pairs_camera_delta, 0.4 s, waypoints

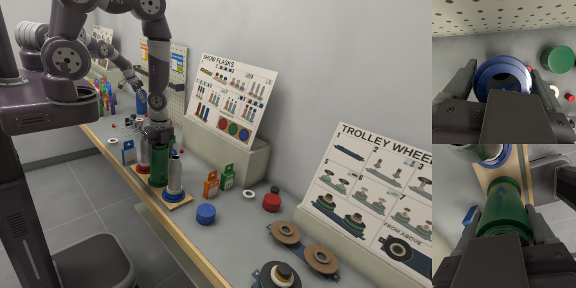R -212 47 884, -11 88 46, -79 20 -58, 70. L -483 -296 1545, 27 76 59, 45 45 -77, 88. Base. Camera 598, 10 -88 -46

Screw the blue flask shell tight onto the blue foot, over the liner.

R: position x=-2 y=+8 z=+3 rotation rx=-4.4 ry=+34.8 rz=+18.6 grip=-12 | L: position x=+1 y=+0 z=+0 | base forward=+0 left=+0 turn_left=+0.0
